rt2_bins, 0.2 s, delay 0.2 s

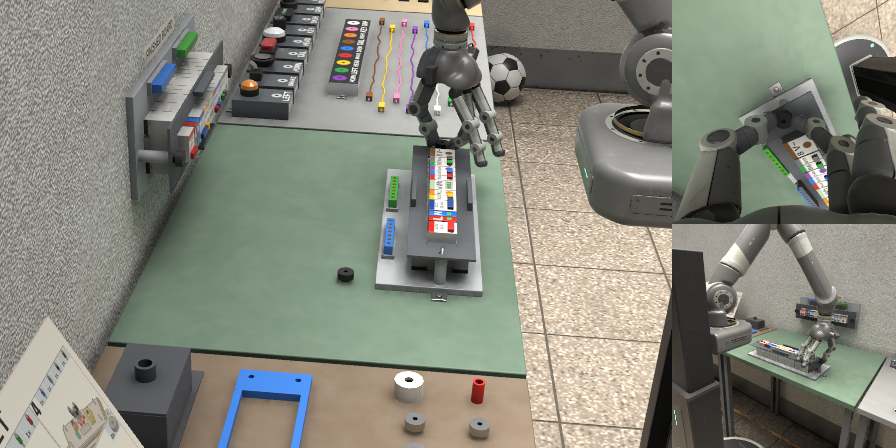R 364 -310 87, -1 0 -100, -85 53 1, 17, tips 0 -21 175, 30 99 175, 0 19 177, -30 98 175. Camera 417 1530 837, 7 -89 -45, -100 -9 4

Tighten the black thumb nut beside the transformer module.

0 128 128 128 128 128 128 220 128 119 130 128 128 128 128 140 132 128 128 128
